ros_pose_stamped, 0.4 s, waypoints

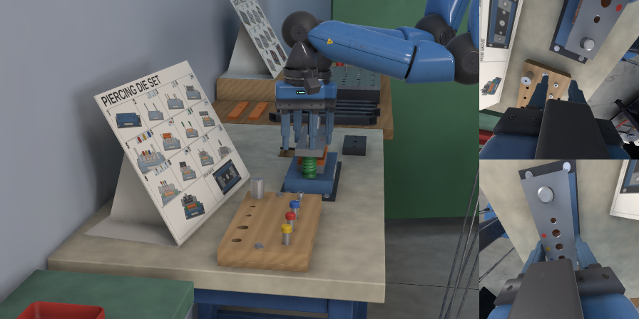R 482 -5 101, 1 0 -100, 99 -14 1, 58. L 520 159 132, 0 1 -100, -100 -5 0, 42. Base. Camera 579 1573 513, 4 -96 -28, -100 -4 -1
right_pose: {position: {x: 0.4817, y: -0.0053, z: 0.1005}, orientation: {x: 0.754, y: 0.657, z: 0.004, w: 0.002}}
right_gripper: {position: 0.0579}
left_pose: {position: {x: 0.5204, y: 0.1594, z: 0.1320}, orientation: {x: -0.723, y: 0.691, z: 0.001, w: 0.003}}
left_gripper: {position: 0.0416}
base: {forward: 0.0000, left: 0.0000, turn_left: 0.000}

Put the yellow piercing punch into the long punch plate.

right_pose: {position: {x: 0.4804, y: -0.0054, z: 0.1012}, orientation: {x: 0.754, y: 0.657, z: 0.004, w: 0.001}}
right_gripper: {position: 0.0700}
left_pose: {position: {x: 0.5204, y: 0.1595, z: 0.1321}, orientation: {x: -0.723, y: 0.691, z: 0.001, w: 0.003}}
base: {forward: -0.0001, left: 0.0001, turn_left: 0.000}
